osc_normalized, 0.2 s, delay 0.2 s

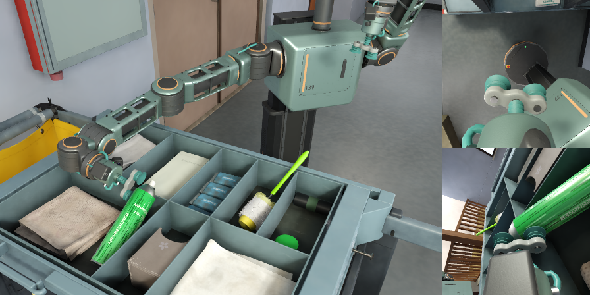R 552 -703 1123, 69 71 -16, 40 -56 -72, 0. L 386 -59 1313, -4 -12 -99, -89 -45 9, 40. Camera 1252 -706 1665, -81 23 -54, 27 96 0

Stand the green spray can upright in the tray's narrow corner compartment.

[0.012, 0.017, 0.003, 0.001, 0.000, 0.008, 1.00, 0.000, 0.000, 0.000, 0.000, 0.000, 0.000, -1.00]
